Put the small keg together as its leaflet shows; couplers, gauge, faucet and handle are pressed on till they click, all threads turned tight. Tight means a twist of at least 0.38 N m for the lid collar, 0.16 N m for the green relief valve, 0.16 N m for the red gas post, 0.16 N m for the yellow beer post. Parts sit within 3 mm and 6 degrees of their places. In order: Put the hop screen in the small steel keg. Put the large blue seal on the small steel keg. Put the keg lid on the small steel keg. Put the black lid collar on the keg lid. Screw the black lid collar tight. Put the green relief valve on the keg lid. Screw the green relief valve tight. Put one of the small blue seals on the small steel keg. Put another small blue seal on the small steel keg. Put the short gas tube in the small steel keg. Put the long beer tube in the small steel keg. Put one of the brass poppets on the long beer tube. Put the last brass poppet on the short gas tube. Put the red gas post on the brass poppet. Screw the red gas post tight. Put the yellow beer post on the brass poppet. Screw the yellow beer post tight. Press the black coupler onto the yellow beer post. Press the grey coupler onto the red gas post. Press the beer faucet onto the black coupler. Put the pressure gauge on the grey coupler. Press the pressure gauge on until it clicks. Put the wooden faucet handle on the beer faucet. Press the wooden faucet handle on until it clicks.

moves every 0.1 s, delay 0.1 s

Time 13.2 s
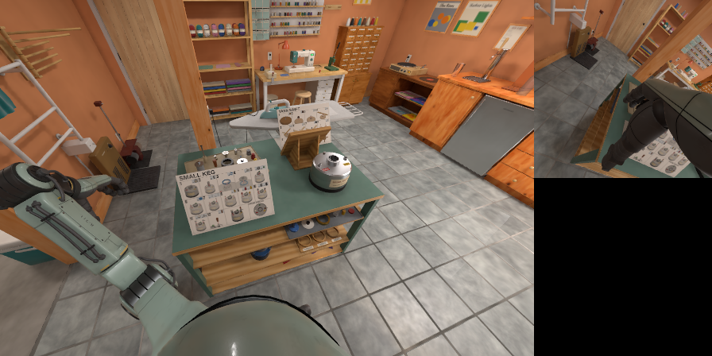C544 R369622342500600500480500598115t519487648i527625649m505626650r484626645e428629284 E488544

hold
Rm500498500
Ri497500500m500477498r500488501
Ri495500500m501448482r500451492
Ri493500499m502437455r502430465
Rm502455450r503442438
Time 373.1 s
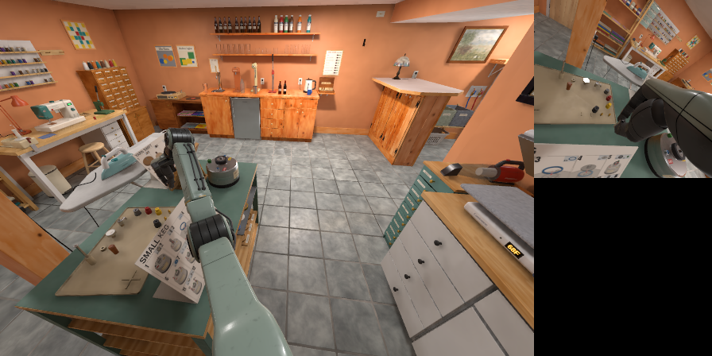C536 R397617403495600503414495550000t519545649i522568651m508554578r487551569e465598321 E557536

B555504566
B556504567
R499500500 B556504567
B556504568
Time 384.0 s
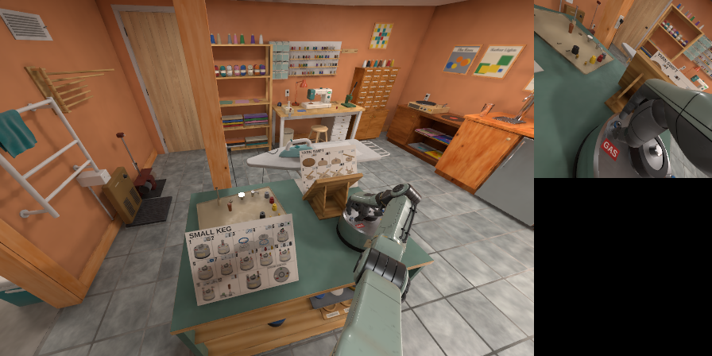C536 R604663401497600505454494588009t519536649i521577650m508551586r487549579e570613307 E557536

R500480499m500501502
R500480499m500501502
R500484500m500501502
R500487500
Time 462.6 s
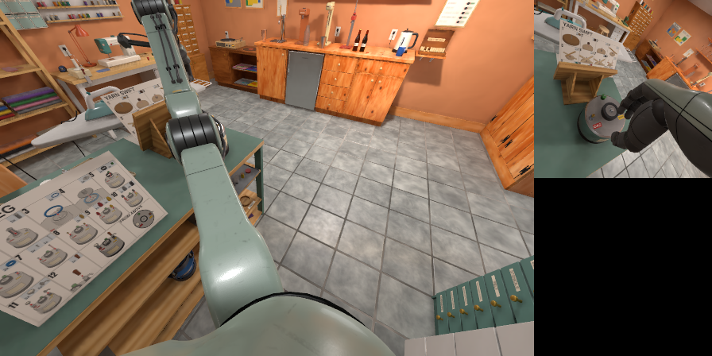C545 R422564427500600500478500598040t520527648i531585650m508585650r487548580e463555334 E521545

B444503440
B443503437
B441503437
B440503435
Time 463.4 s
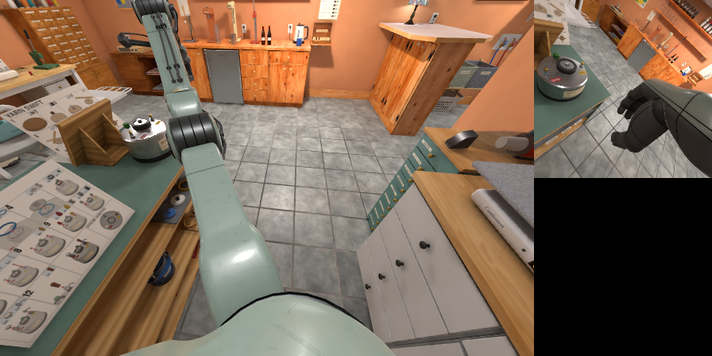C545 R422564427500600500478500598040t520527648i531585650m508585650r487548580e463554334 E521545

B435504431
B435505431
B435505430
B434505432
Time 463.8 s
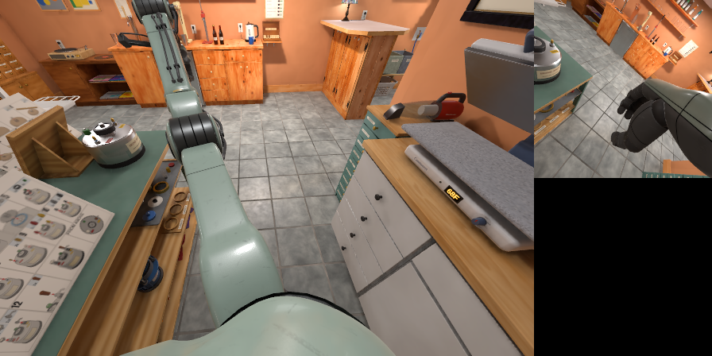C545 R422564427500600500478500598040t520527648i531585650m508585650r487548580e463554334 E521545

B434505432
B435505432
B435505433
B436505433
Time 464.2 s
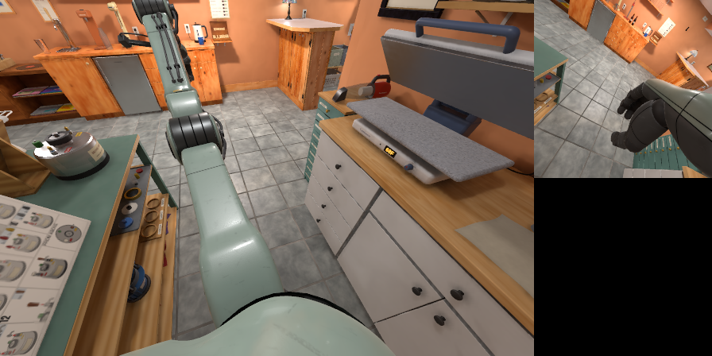C545 R422564428500600500478500598040t520527648i531585650m508585650r487548580e463554334 E521545

B436505434
B437504436
B438504437
B440504437
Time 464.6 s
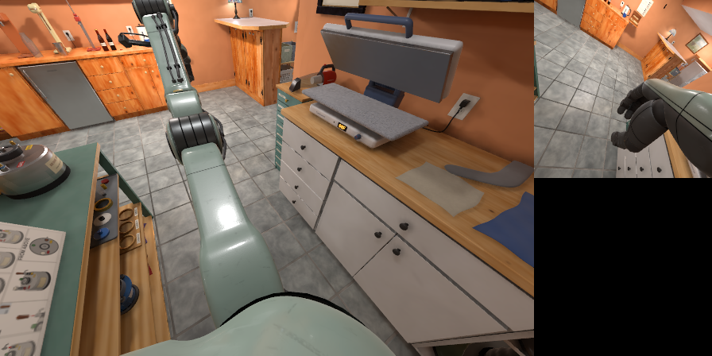C545 R422564428500600500478500598040t520527648i531585650m508585650r487548580e463554334 E521545

B441504439
B442504442
B443504443
R499500499 B445503446
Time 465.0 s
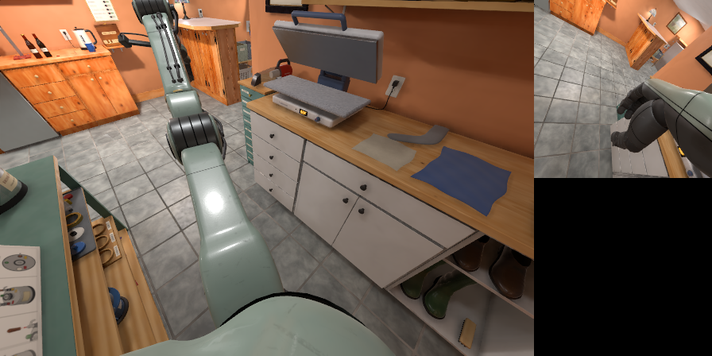C545 R422564427500600500478500598040t520527648i531585650m508585650r487548580e463554334 E521545

B447503448
B450503449
R500500501 B452503451
B453502455
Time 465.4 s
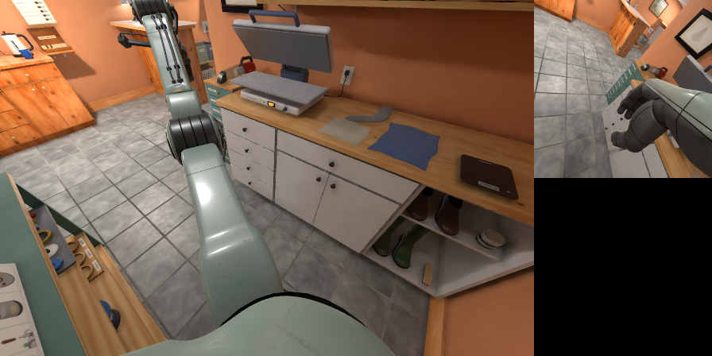C545 R422564427500600500478500598040t520527648i531585650m508585650r487548580e463555334 E521545

R499500500 B455502458
R498500499 B458502459
B461502462
B463501465
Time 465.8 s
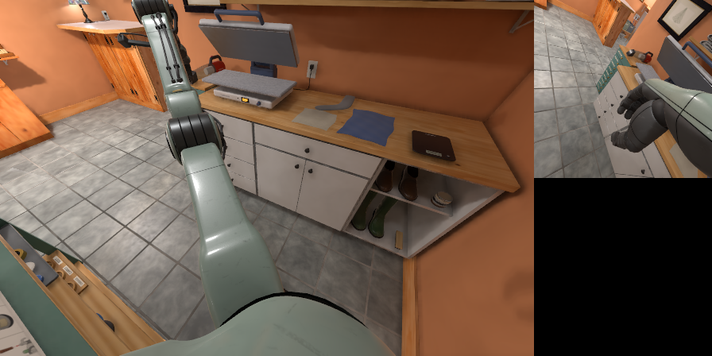C545 R422564427500600500478500598040t520527648i531585650m508585650r487548580e463554334 E521545

B466501468
B469501470
R500500500 B472501473
B474500477
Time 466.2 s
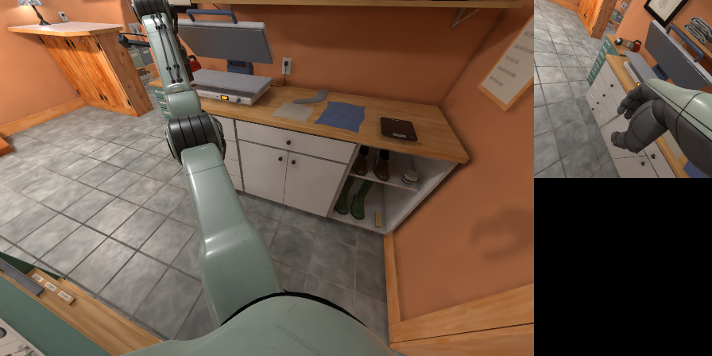C545 R422564427500600500478500598040t520527648i531585650m508585650r487548580e463555334 E521545

B477500480
R498500499 B481500482
B484500483
B486500486
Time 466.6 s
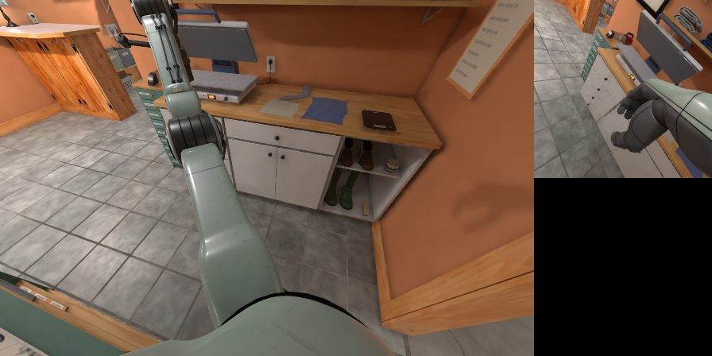C545 R422564427500600500478500598040t520527648i531585650m508585650r487548580e463555334 E521545

R500500501 B489500488
B493500491
B497500494
hold
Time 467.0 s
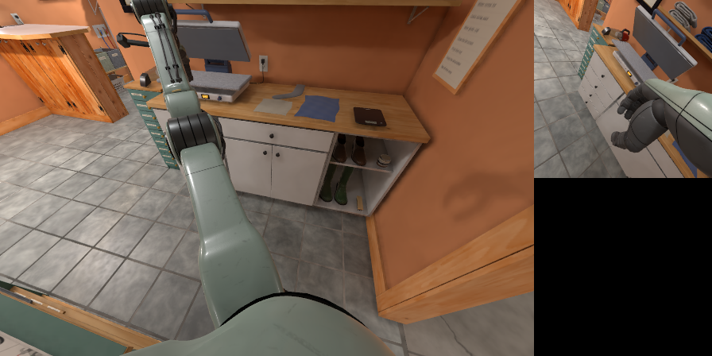C545 R421563427500600500478500598040t520527648i531585650m508585650r487548580e463554334 E521545

hold
hold
hold
hold
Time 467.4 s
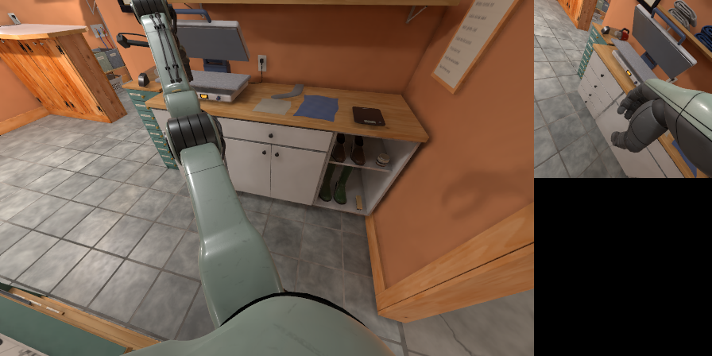C545 R421564427500600500478500598040t520527648i531585650m508585650r487548580e462554334 E521545

hold
hold
hold
hold
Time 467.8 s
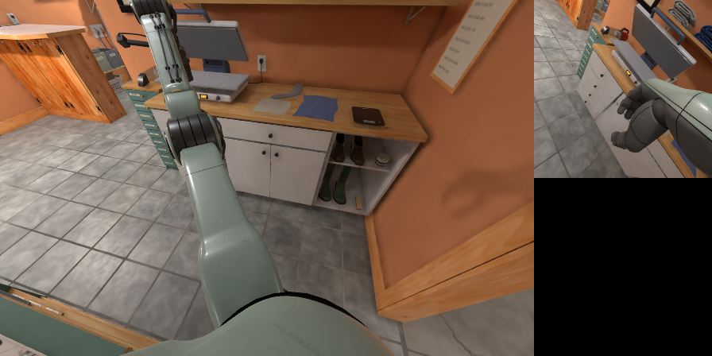C545 R421564427500600500478500598040t520527648i531585650m508585650r487548580e462554334 E521545

B499500500
B496500502
B490500506
B484500510
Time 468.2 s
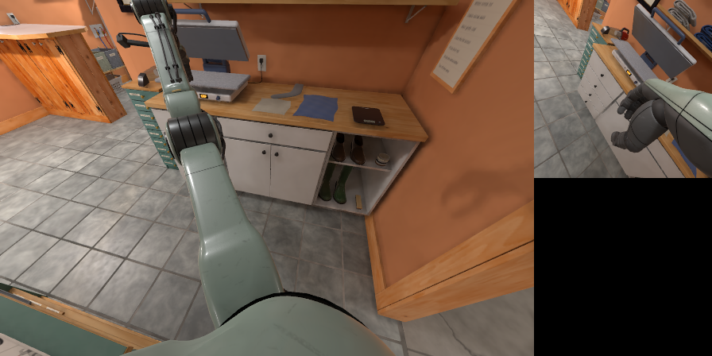C545 R421564427500600500478500598040t520527648i531585650m508585650r487548580e463554334 E521545

B478500513
B472499517
B467499520
B463499520
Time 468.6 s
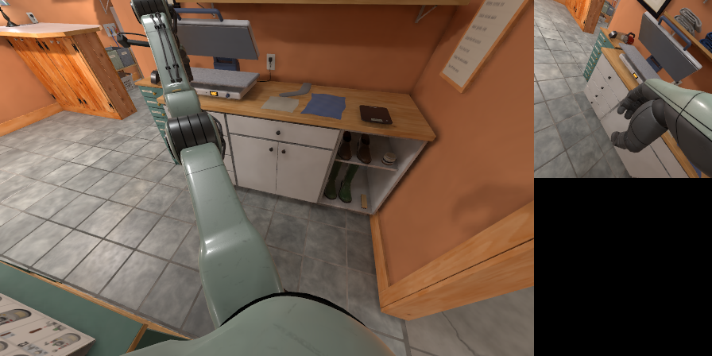C545 R421564427500600500478500598040t520527648i531585650m508585650r487548580e464554336 E521545

R499499499 B458499522
B453499525
B450498526
B447498528
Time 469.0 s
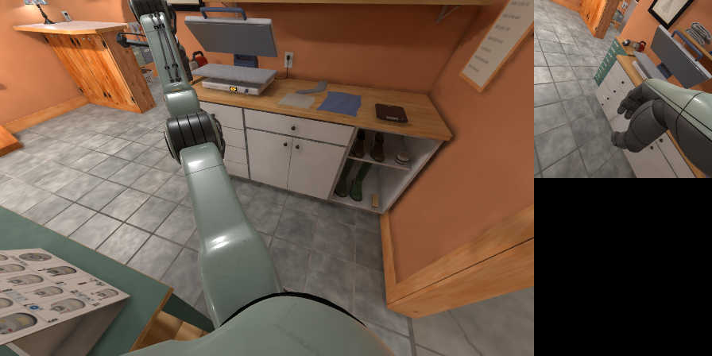C545 R421564427500600500478500598040t520527648i531585650m508585650r487548580e464554337 E521545

B443498528
B441498528
B439498529
B438498530
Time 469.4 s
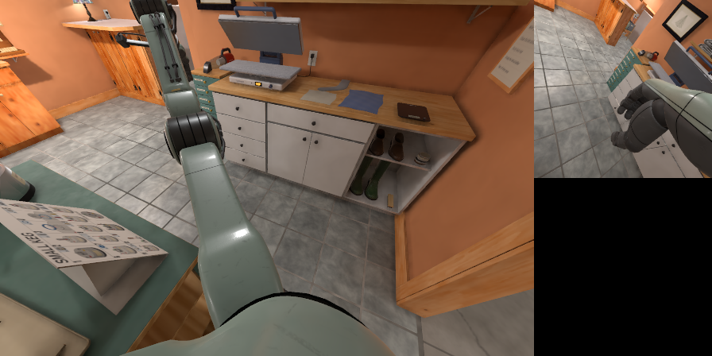C545 R421564427500600500478500598040t520527648i531585650m508585650r487548580e465554337 E521545

B436498531
B436498531
B437498531
B438498531
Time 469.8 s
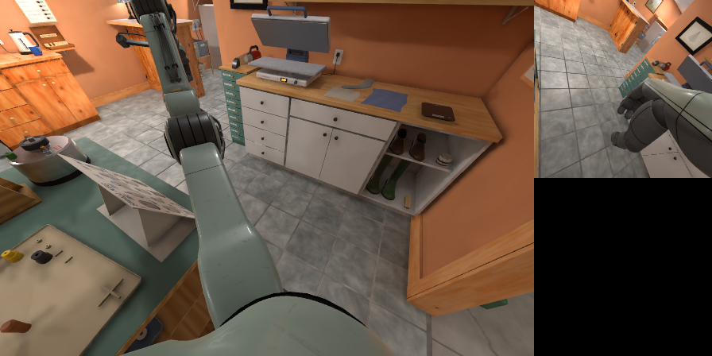C545 R421564427501600500478500598040t520527648i531585650m508585650r487548580e465554338 E521545

B439498530
B441498528
B443498527
B446498526
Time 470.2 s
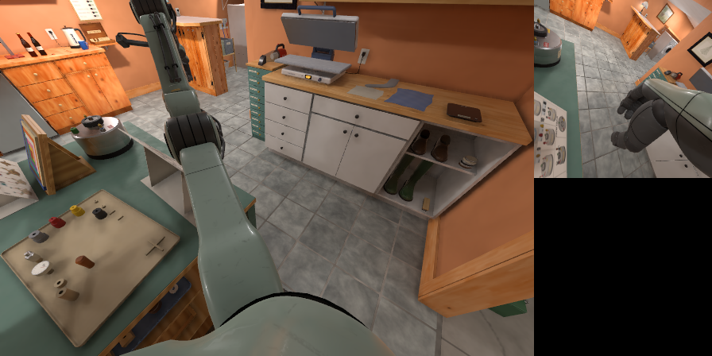C545 R421564427501600500478500598040t520527648i531585650m508585650r487548580e465554337 E521545

R501500500 B450498524
B454499522
B458499519
B462499518
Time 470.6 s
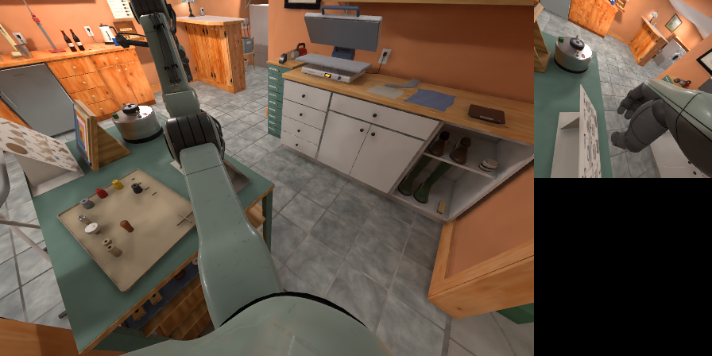C545 R421564427501600500478500598040t520527648i531585650m508585650r487548580e464554336 E521545

R502500501 B467499516
B473499513
R501500501 B479499510
B484499507
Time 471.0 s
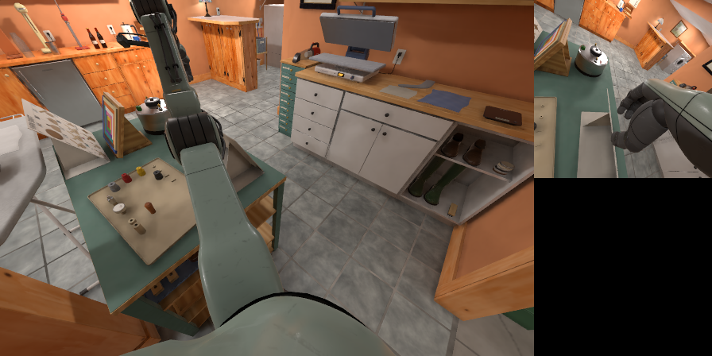C545 R421564427501600500478500598040t520527648i531585650m508585650r487548580e464554336 E521545

B489499505
hold
hold
hold
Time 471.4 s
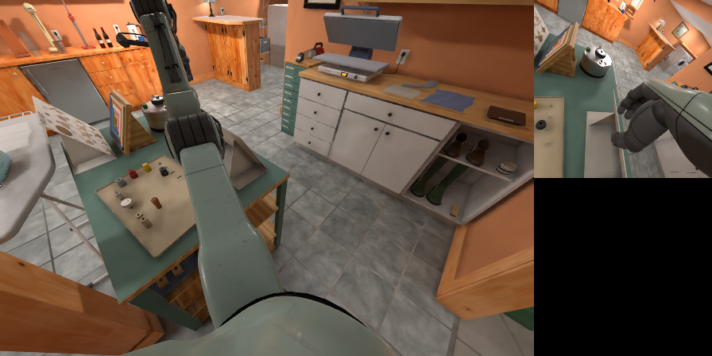C545 R421563427501600500478500598040t520527648i531585650m508585650r487548580e463554334 E521545

hold
hold
hold
hold
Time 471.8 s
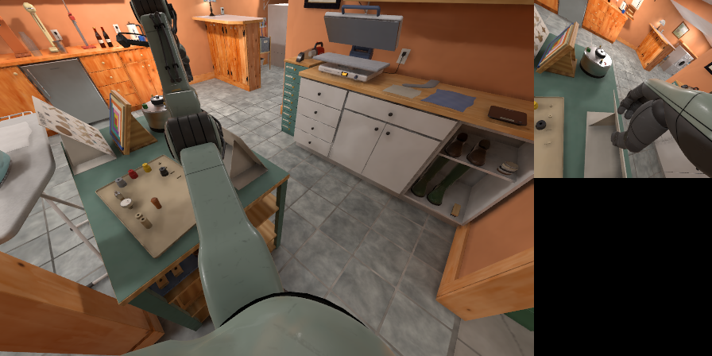C545 R421564427500600500478500598040t520527648i531585650m508585650r487548580e463554334 E521545

hold
hold
hold
B502500502
B508500509
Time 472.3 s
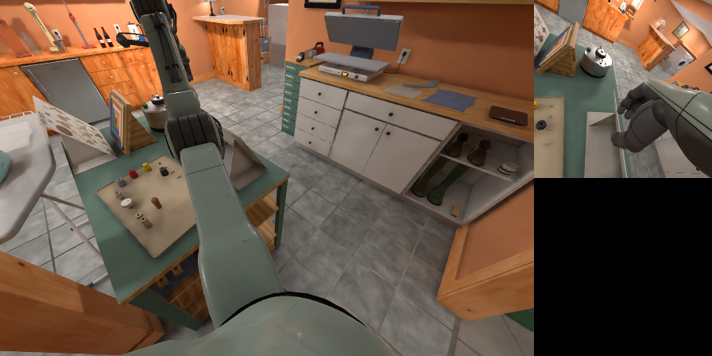C545 R421564427500600500478500598040t520527648i531585650m508585650r487548580e462554334 E521545

B519500521
R500501502 B530501536
R499502503 B539502550
R497502501 B546503557
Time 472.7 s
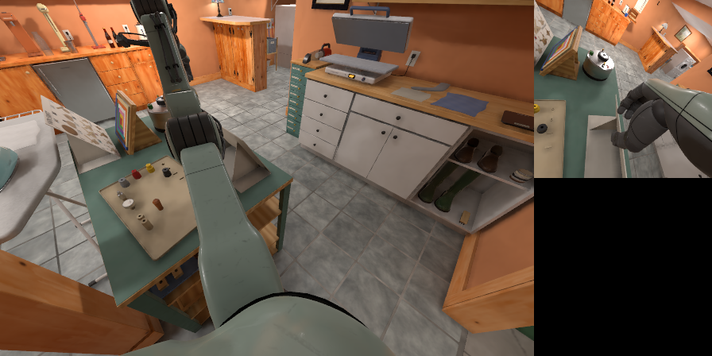C545 R421563427500600500478500598040t520527648i531585650m508585650r487548580e462554335 E521545

B552504561
B555504563
B555504562
B553504559
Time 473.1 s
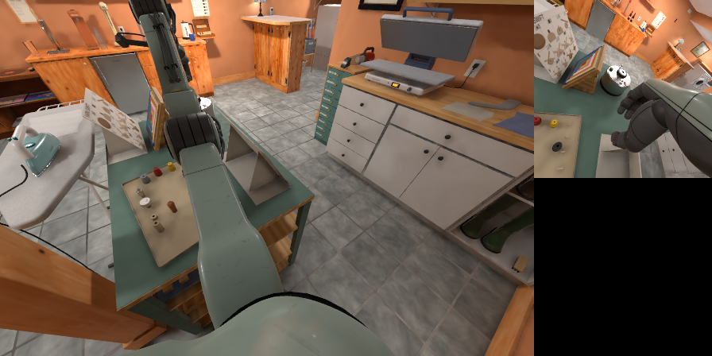C545 R421564427500600500478500598040t520527648i531585650m508585650r487548580e462554334 E521545

B548504554
B541503546
B533503535
B524502523
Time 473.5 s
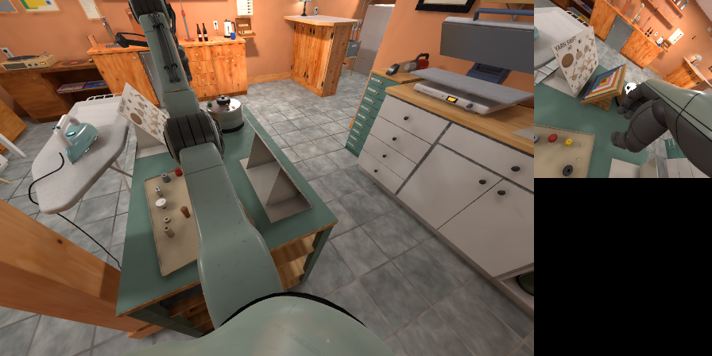C545 R421564427501600500478500598040t520527648i531585650m508585650r487548580e462554333 E521545

R501499499 B513502510
R503499499
R502498498
hold
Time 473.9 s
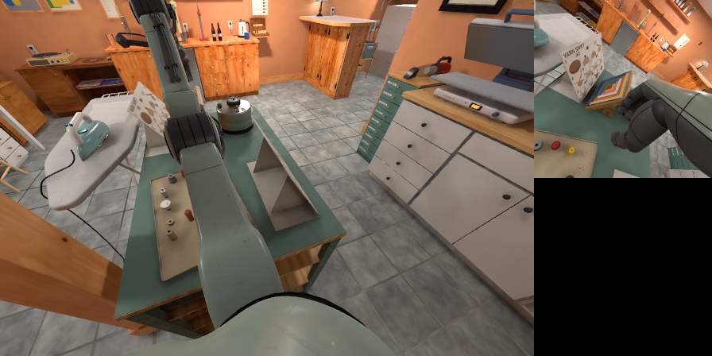C545 R421564427501600500478500598040t520527648i531585650m508585650r487548580e462554333 E521545

hold
hold
hold
hold
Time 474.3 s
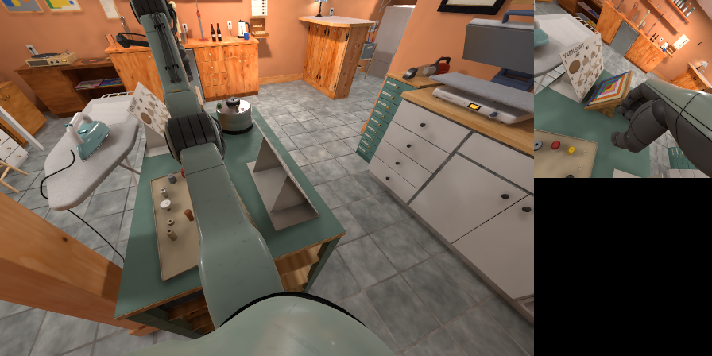C545 R421564427500600500478500598040t520527648i531585650m508585650r487548580e462554334 E521545

R496514496500504500500 B500500500
R491532493500508500500
R486545492500511500500
R485548491500513500500
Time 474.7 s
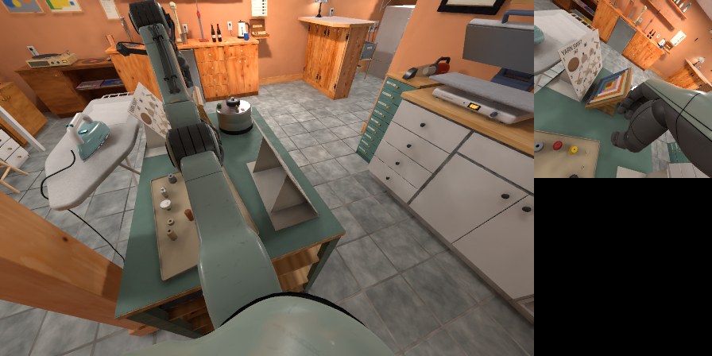C545 R419570426500600500484500599040t520527648i531585650m508585650r487548580e460563334 E521545

R485550488499513500500
R486550488500513500500
R486550489500513499500
R485551490499513499500
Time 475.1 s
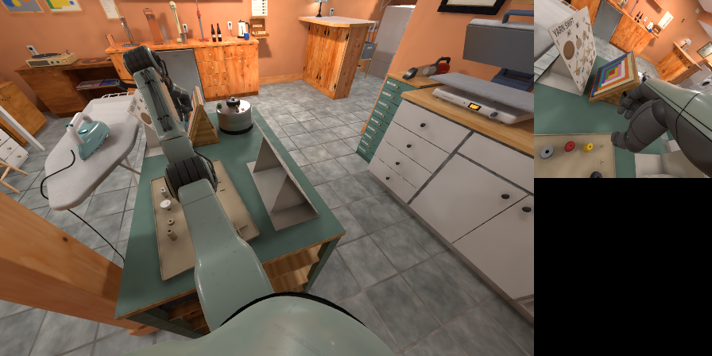C545 R413592421499600501504500600040t520527648i531585650m508585650r487548580e453582329 E521545

R485550490500513500500
R486550489500512500500
R487550490500512500500
R487548491500513500500
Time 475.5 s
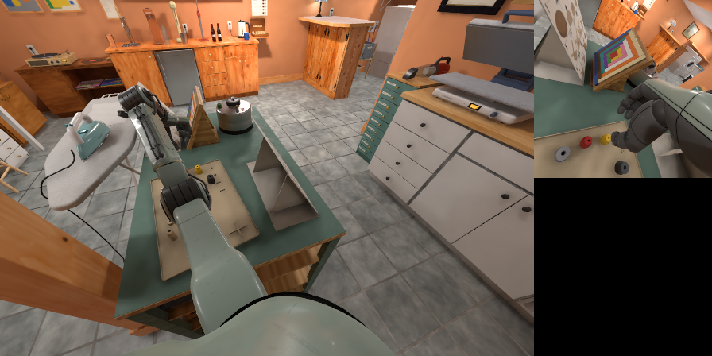C545 R406615416500600500524500597040t520527648i531585650m508585650r487548580e448594322 E521545

R488543492500511500500
R491534493500509500500
R495526496500506500500
R498518498500503500500
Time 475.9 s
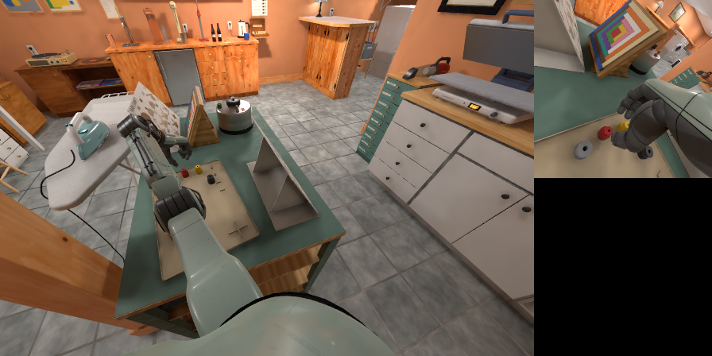C545 R401635413500600500541500591040t520527648i531585650m508585650r487548580e445598318 E521545

R500509499500502500500
R500502500
hold
hold
